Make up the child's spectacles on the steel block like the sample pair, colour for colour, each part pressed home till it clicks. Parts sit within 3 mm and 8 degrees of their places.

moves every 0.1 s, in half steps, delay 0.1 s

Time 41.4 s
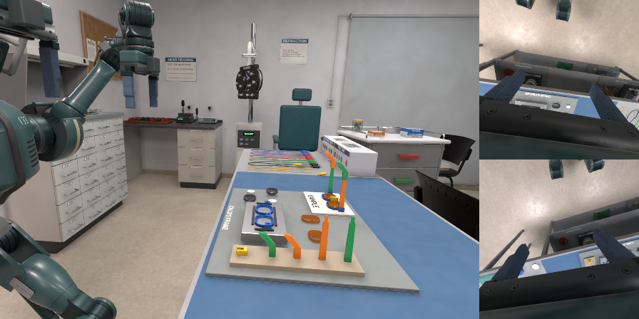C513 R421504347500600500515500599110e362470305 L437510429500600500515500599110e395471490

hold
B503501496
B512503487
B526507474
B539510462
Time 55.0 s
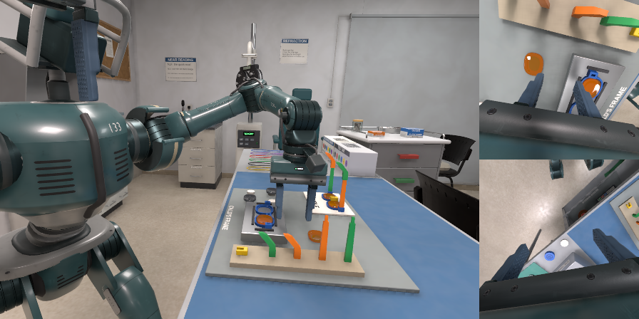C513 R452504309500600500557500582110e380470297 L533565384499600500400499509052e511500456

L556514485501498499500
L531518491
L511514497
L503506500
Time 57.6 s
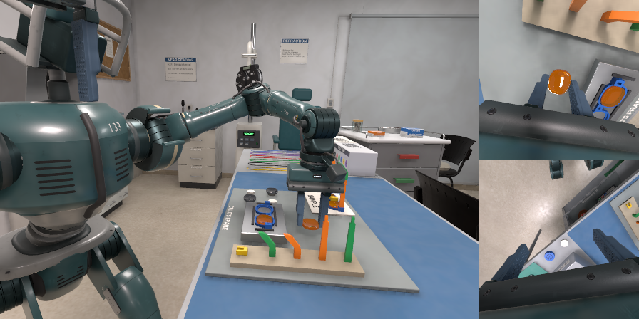C513 R452504309500600500557500582110e380470297 L538568385500600501400500508035e513503453

L421478566501502501500
L423488564e478526577
L427492560
L447506543
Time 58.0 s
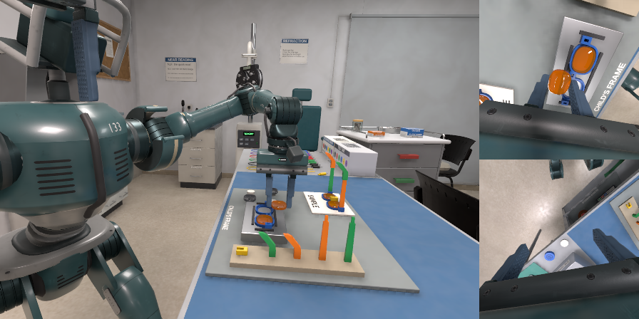C513 R452504309500600500557500582110e380470297 L522564398500600501400500509035e508504470

L471516524
L487516510
hold
hold
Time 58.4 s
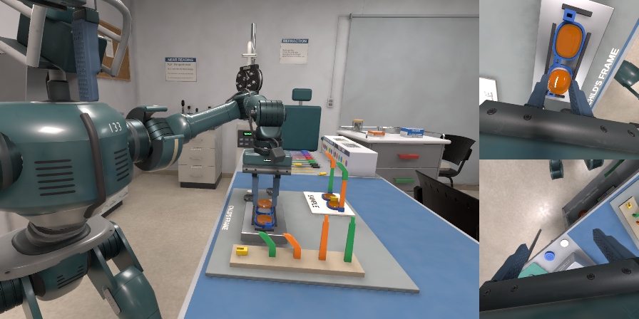C513 R452504309500600500557500582110e380470297 L516566403500600501400500509035e506508477

hold
L501508501
L501512501
L500512500
L500508500
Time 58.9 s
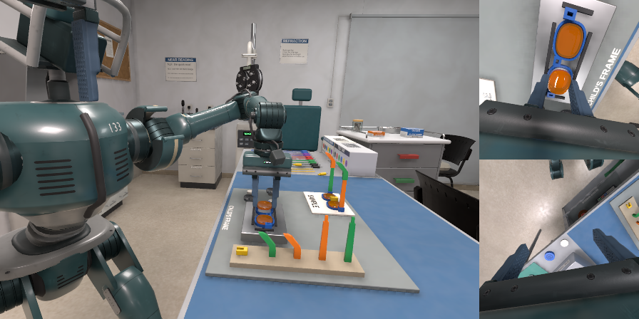C513 R452504309500600500557500582110e380470297 L517567403500600501400499509035e506508477

L500506500
L500502500500500500511
hold
hold
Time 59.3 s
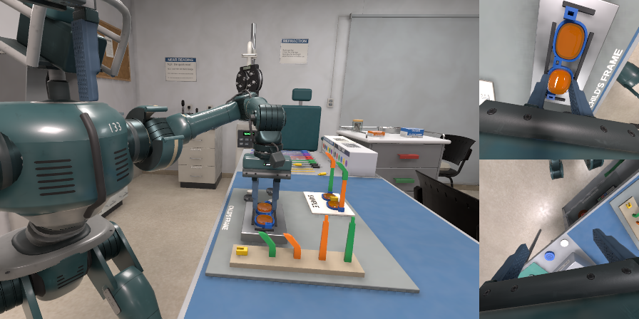C513 R452504309500600500557500582110e380470297 L517568403500600501400500509038e506509477

hold
hold
L500492500
L500484500500500500476
hold
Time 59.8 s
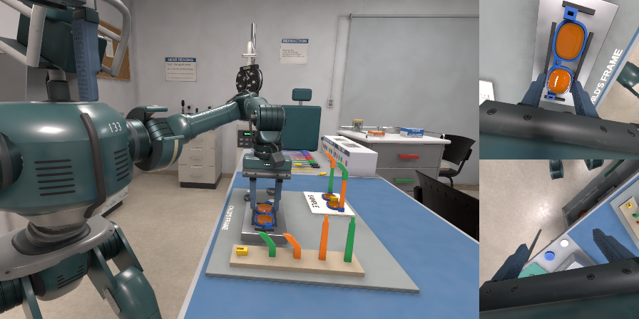C513 R452504309500600500557500582110e380470297 L517568403500600501400500509046e506509477

hold
hold
hold
hold
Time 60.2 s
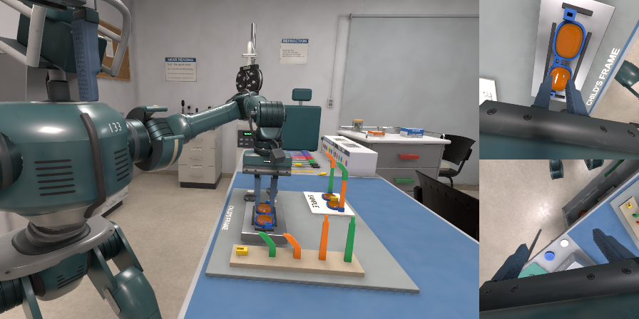C513 R452504309500600500557500582110e380470297 L517566403500600501400500509022e506508477

hold
L500510500
L500520500
L500526500
L500532500
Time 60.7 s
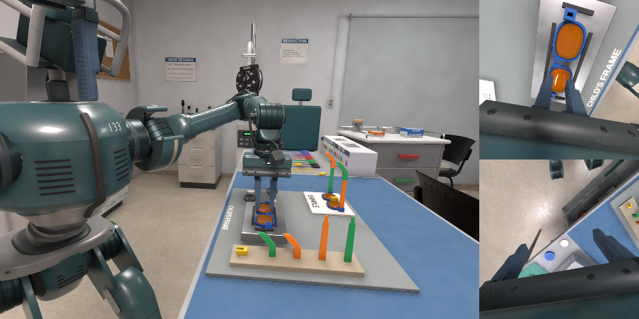C513 R452504309500600500557500582110e380470297 L517567403500600501400500509022e506509477

L500534500
hold
hold
L500512500
L499492496501506501500
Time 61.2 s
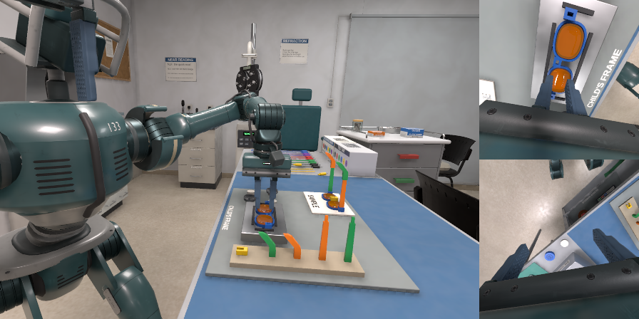C513 R451504309500600500557500582110e380470297 L517567403500600500400500509022e506509477

L493482476500526500500e505478477
L485474455500548500500
L483480444501560499500
L483486444501562499503
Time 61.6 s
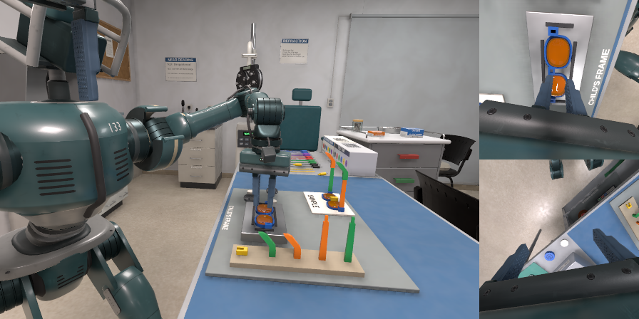C513 R452504309500600500557500582110e380470297 L515564397500600501405500532022e507506472

L483490444500562500500
L481488442500562500500e512480442
L483490441500562500500e509480442
L484490442500562500500e508484443
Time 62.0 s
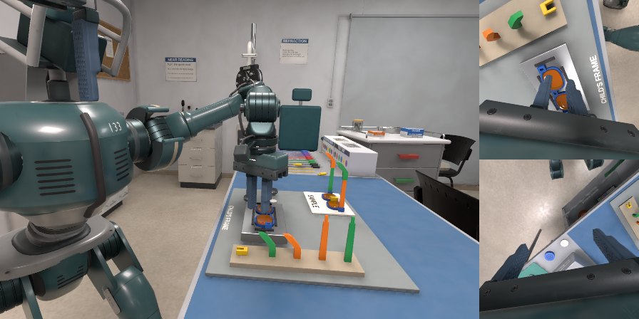C513 R452504309500600500557500582110e380470297 L511561385502600502429500570025e511501460

L483490444500562500500
L483488444499562499500
L483490444499562499503
L483494444501562499500
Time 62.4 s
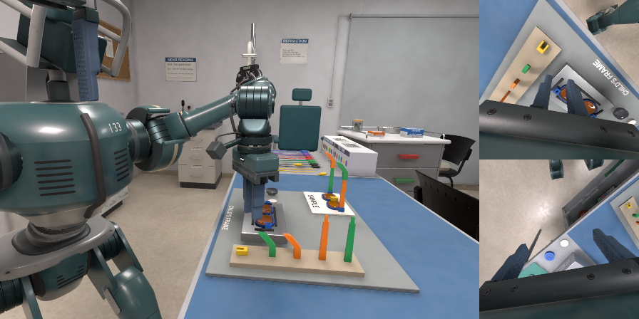C513 R452504309500600500557500582110e380470297 L507559373502600501466500594025e512499449

L484512445501560499500
L485530449500552500500e505508449
L491542469500534500503
L496542487500516500503
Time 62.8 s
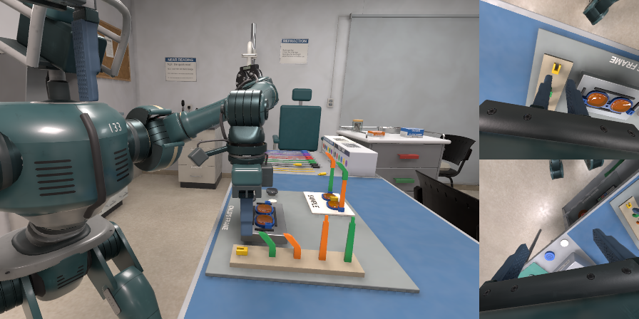C513 R452504309500600500557500582110e380470297 L504563362503600500505499600027e513500437

L500528497
L500510500
hold
hold
hold
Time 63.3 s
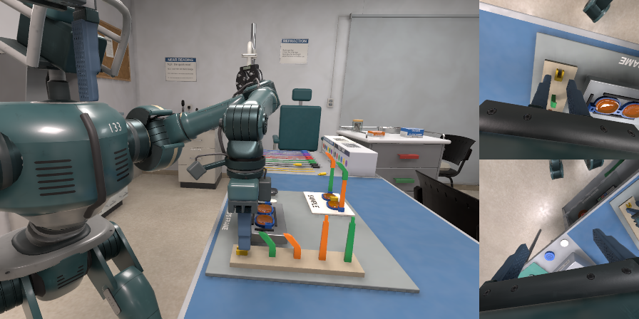C513 R452504309500600500557500582110e380470297 L504567361503600500509500600028e514502435

hold
L500508500
L501518499
L501522499
L499518499
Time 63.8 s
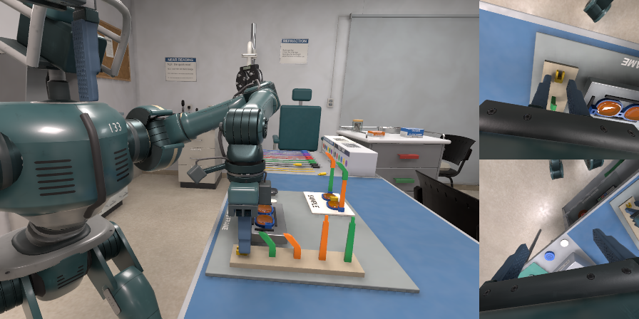C513 R452504309500600500557500582110e380470297 L504570361503600500509500600028e514503434

L499512499
L500508500
hold
hold
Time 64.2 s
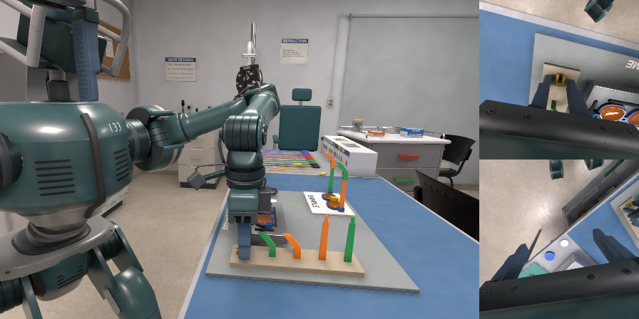C513 R452504309500600500557500582110e380470297 L504572361503600500509500600028e515504434

L500500500500500500472
hold
hold
hold
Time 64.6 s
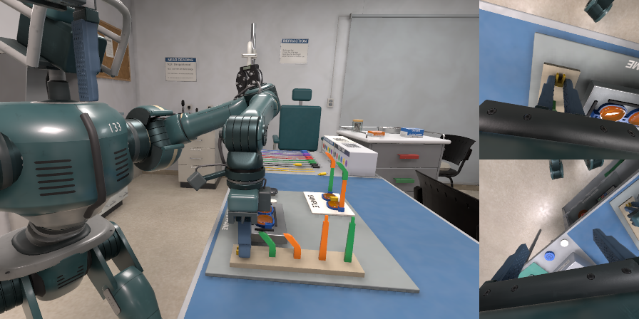C513 R452504309500600500557500582110e380470297 L504572361503600500509500600014e515504434

hold
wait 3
L500480500
L500460503
L507438518
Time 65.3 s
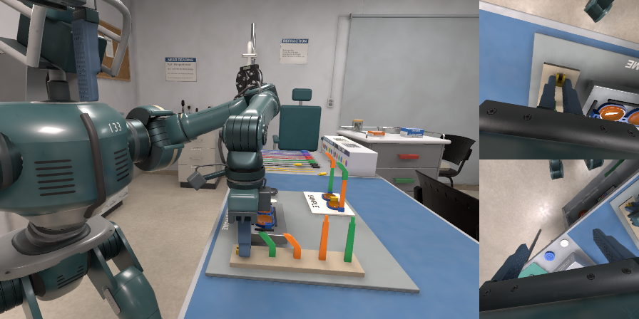C513 R452504309500600500557500582110e380470297 L504571361503600500509499600013e515504434

L516436541
L527452566500500503500e492490574
L535476585e494506589
L540496593501500504500e492520596
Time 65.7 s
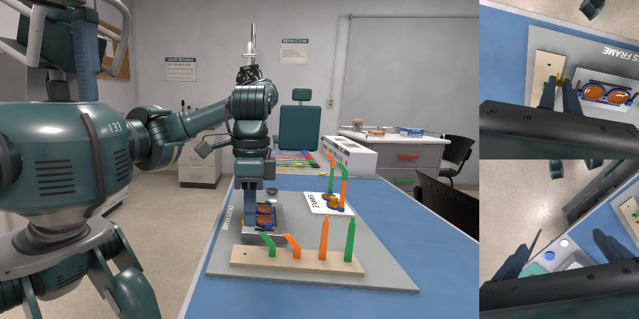C513 R452504309500600500557500582110e380470297 L507559369503600500509500600013e513500444

L540506593e489528593
L539514592501500504500e485532586
L533518580
L522526552
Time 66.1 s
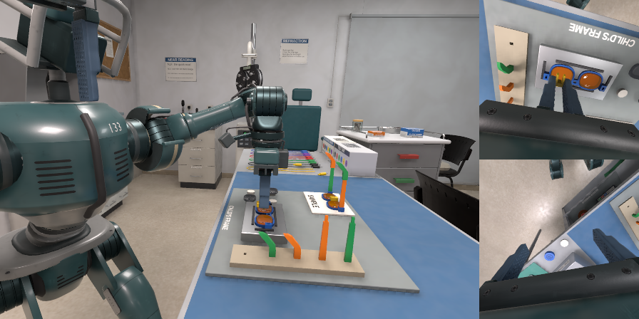C513 R452504309500600500557500582110e380470297 L515559388500600500509500600013e511506463

L510532524
L503524506
hold
hold
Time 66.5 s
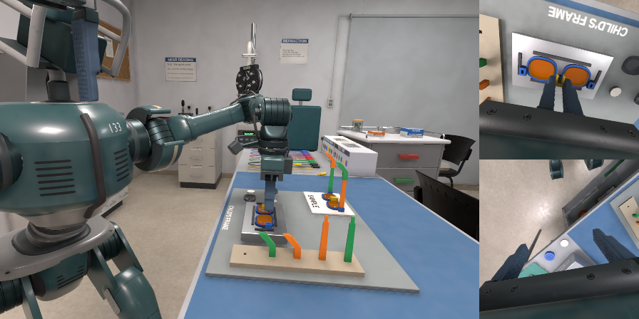C513 R452504309500600500557500582110e380470297 L518565395499600500509500600013e510510470

hold
L500502497
L501504496
L501508499
L500512500
